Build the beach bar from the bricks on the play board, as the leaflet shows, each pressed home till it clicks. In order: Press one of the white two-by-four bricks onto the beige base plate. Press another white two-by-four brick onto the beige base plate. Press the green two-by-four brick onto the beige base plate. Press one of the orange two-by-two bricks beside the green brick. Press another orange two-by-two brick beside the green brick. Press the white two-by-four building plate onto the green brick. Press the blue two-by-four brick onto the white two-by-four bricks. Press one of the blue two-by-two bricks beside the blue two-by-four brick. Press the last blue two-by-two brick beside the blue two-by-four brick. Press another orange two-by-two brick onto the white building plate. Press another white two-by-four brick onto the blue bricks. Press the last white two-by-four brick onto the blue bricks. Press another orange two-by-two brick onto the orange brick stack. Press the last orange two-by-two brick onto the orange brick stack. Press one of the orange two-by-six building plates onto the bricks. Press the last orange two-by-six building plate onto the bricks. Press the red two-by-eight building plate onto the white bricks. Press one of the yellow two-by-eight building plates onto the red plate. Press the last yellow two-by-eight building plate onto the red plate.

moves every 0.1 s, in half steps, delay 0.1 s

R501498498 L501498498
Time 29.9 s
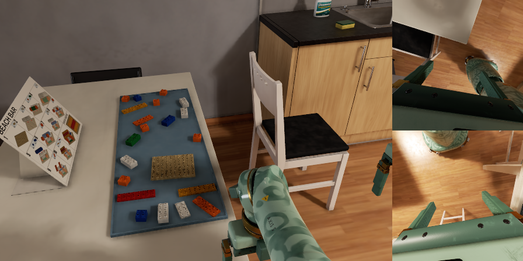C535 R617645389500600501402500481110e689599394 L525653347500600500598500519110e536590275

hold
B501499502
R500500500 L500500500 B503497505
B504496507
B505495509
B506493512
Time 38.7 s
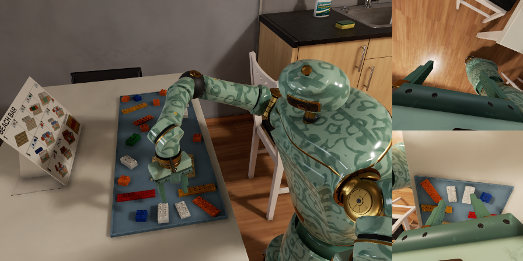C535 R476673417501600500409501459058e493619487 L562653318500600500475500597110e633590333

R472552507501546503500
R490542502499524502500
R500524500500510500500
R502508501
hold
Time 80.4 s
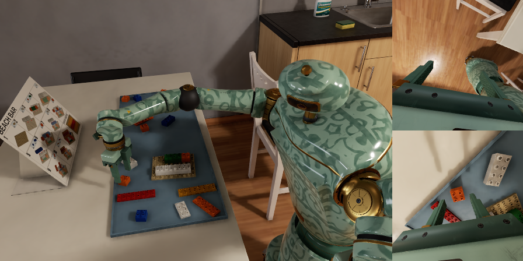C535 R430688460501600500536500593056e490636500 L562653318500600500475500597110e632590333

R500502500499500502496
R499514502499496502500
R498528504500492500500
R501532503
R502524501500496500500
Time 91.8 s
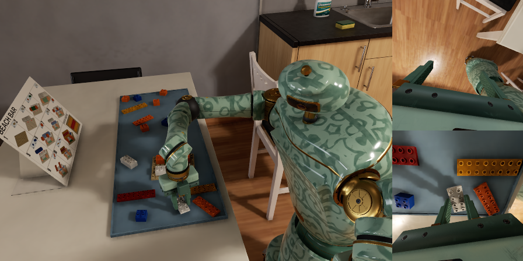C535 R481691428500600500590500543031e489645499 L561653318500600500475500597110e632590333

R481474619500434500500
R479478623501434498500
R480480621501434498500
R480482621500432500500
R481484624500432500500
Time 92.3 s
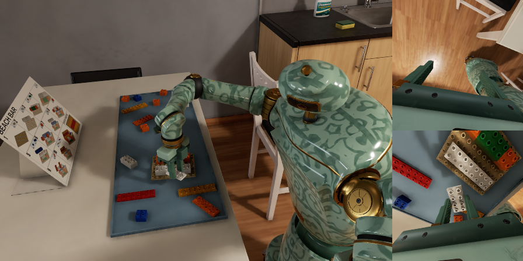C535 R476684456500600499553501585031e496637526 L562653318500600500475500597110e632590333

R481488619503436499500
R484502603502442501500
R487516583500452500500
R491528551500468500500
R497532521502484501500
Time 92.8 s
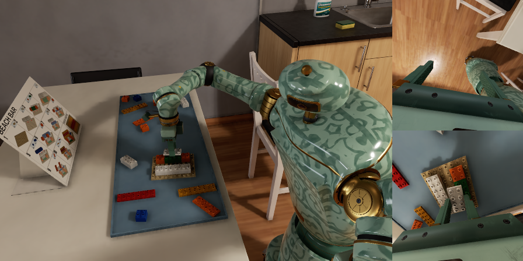C535 R472682482500600499505501600031e510635546 L562653318500600500475500597110e632590333

R500520504
R500506500
hold
hold
hold
R503502499
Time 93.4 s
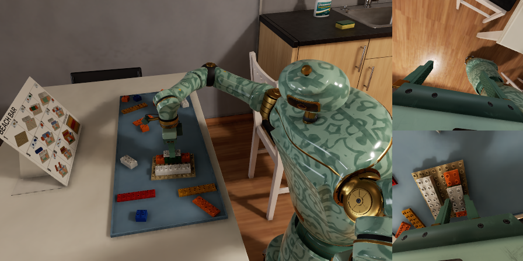C535 R471687487500600500495500600031e511637547 L562653318500600500475500597110e632590333

R503504499500502500500
R502508501
R502510501
R502510501
R502510501
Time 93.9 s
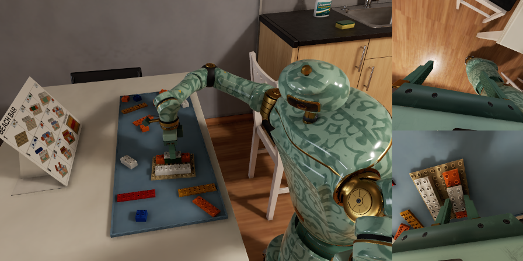C535 R472689487500600500495500600031e511637548 L562653318500600500475500597110e632590333

R500498500
hold
R500498500
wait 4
R502500501
hold
R504500500
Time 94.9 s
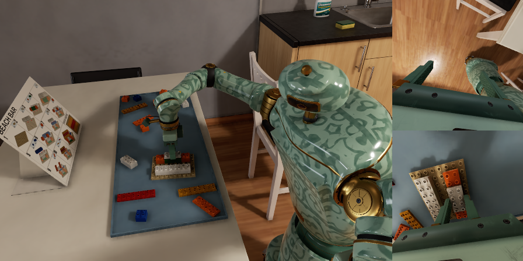C535 R472690487500600500495500600031e511638548 L562653318500600500475500597110e632590333

hold
R503502499
R499502497
R497502501
R499502506
R500504504
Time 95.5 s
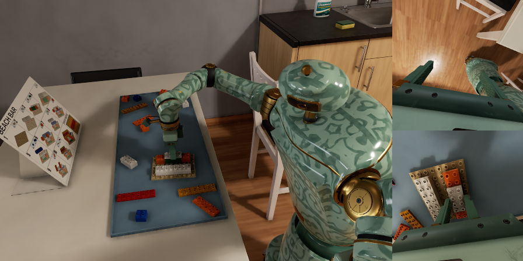C535 R472690486500600500495500600031e511638547 L562653318500600500475500597110e632590333

R502510501
R501514498
R501518498
R501522498
R500526500
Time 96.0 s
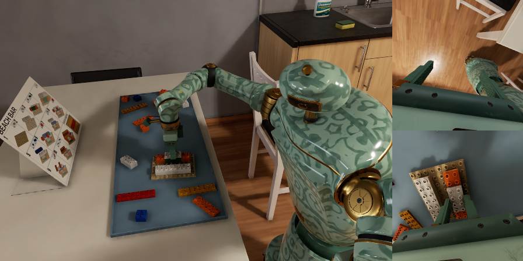C535 R472690487499600500496500600031e511638548 L562653318500600500475500597110e632590333

R500526500
R500532500
R498502499
hold
R500498500
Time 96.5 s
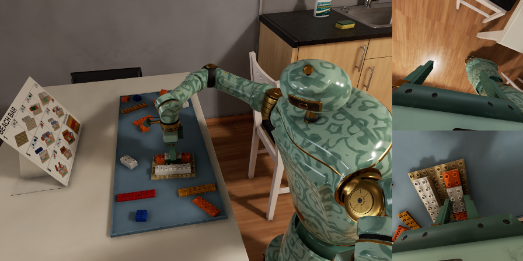C535 R472691487499600500495500600031e511638548 L562653318500600500475500597110e632590333

hold
hold
hold
hold
R503498499500500500514
hold
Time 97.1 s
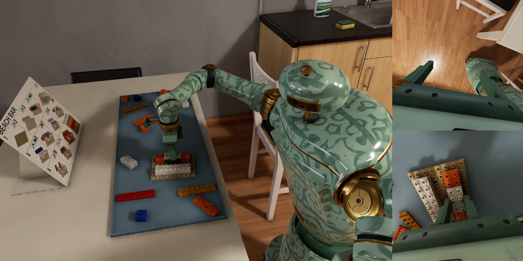C535 R472691487500600500495500600031e511638548 L562653318500600500475500597110e633590333

hold
hold
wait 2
R501488503
R500460509500494500500
R495442529500484500506
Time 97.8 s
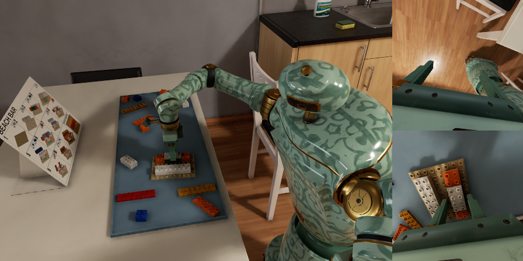C535 R472689487500600500495500600045e511638548 L562653318500600500475500597110e632590333

R490452568500470500500
R484472603500460500506
R482488618500456500500
R481494619500454500503
R481498619500454500500
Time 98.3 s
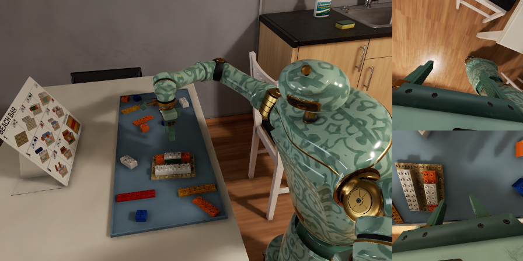C535 R469680509499600500465500594058e520635556 L562653318500600500475500597110e632590333

R482500622500454500500
R482500622500454500500
R481500619503456499500
R482502618502456501500
R484508608502458501500
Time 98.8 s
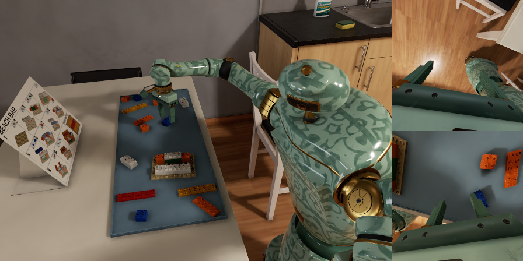C535 R464680539500600499431501572058e531638563 L562653318500600500475500597110e633590333

R486520589502464501500
R490530564502474501500
R494536535502484501500
R498530513
R499516502502498501500
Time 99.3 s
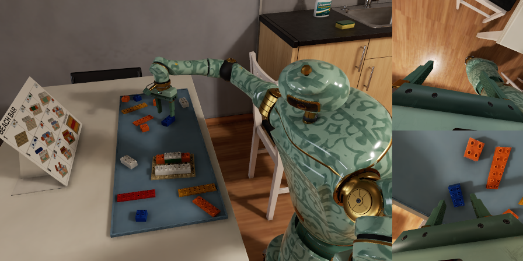C535 R461687556500600499415501553058e533640564 L562653318500600500475500597110e632590333

R500504500
hold
hold
hold
R508516502500502500494
R514530502
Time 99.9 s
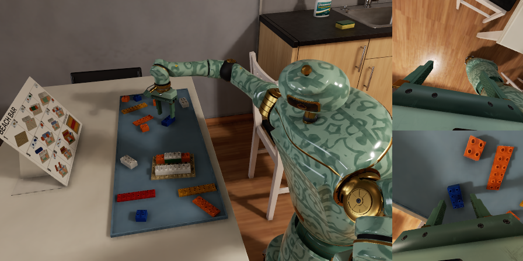C535 R461688556500600500415500553058e533641564 L562653318500600500475500597110e632590333

R512534503
R504526502
R501514498
R501504498
hold
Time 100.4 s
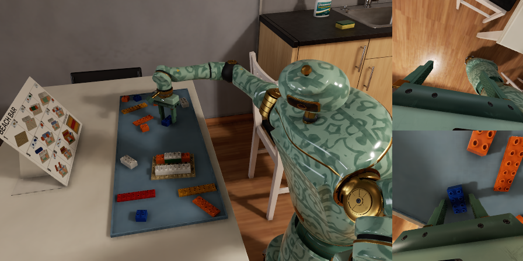C535 R463695557500600500415500553052e535642565 L562653318500600500475500597110e632590333

hold
R502498501500500500460
R502498501500500500460
R500498500500500500460
R500500500500500500490
R500500500500500500490
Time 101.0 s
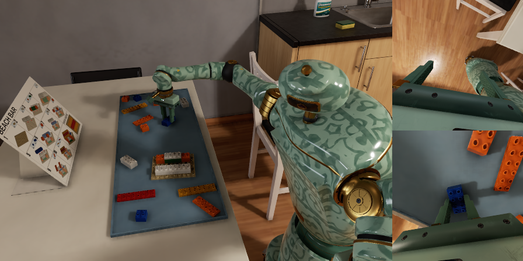C535 R463695557500600500415500553030e535642565 L562653318500600500475500597110e632590333

R502500501500500500490
hold
hold
R500500500
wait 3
R502476481500508500500
R506454459500518500500
R510452423500528500500
